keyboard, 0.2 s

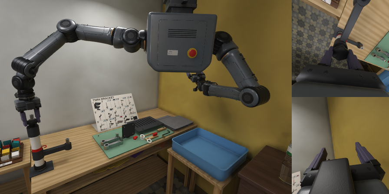R 392 108 1220, -10 -39 92, 99 -6 9, 94. L -583 338 708, 1 100 1, 64 -1 77, 45. Base. Camera 1394, 1 26 97, 100 -2 0

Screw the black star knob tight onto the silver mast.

L> e11 x10
